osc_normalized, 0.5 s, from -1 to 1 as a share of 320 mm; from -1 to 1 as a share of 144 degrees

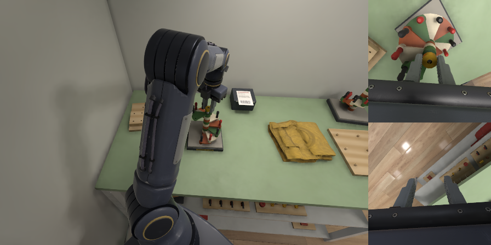R 405 -321 240, 0 0 -100, -6 100 0, 50. L 478 359 205, 0 0 -100, 4 -100 0, 25. Base. Head 45 49. Camera 28 55 728, 46 46 -76, 70 -71 0

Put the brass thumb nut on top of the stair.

[0.000, 0.000, 0.000, 0.000, 0.000, 0.000, 0.09, 0.000, -0.001, -0.025, 0.001, 0.000, -0.251, 0.65, 0.000, 0.000, 0.000, 0.000, 0.000]
